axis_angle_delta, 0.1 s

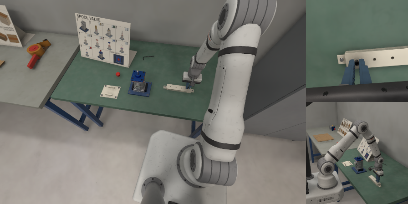R 540 79 40, -1 0 -100, -12 99 0, 9. Camera -14 168 767, 45 13 -88, 28 -96 0

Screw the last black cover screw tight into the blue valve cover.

position: 0.0 0.0 0.0; rotation: -0.14 -0.26 -0.95 0.1; gripper: 0.0
